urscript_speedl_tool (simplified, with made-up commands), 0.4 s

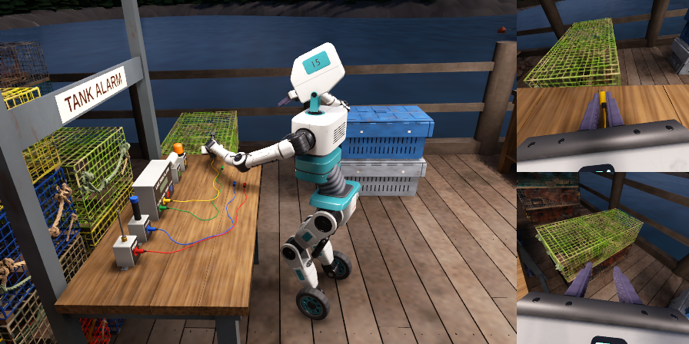R 143 644 2394, -57 58 59, 72 0 69, 50. L -319 894 2141, -9 56 82, 99 0 11, 15. Base. Camera 912, -2 43 90, 100 4 0

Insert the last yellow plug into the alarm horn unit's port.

right: speedl(in_tool([0.000, 0.000, 0.000, 0.00, 0.00, 0.00]), a=5)
right: rq_move(155)
left: speedl(in_tool([0.061, -0.012, -0.088, 0.33, -0.01, -0.22]), a=5)
left: rq_move(255)
set_base([0.000, 0.000, 0.000])
